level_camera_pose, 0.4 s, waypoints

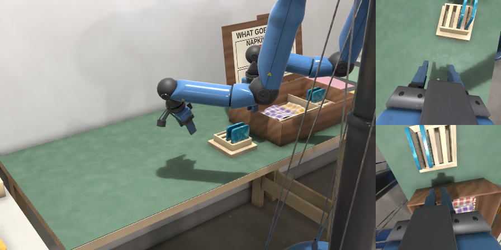R 255 728 1723, 0 100 1, -59 0 81, 17. L -9 733 1561, 29 84 45, 62 20 -76, 50. Base. Camera 1678, 0 42 91, 100 1 0
R564682681500600501441500581017 L498683640529584545562520424050 B500500500

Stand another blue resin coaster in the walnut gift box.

R549686667500600500441500581017
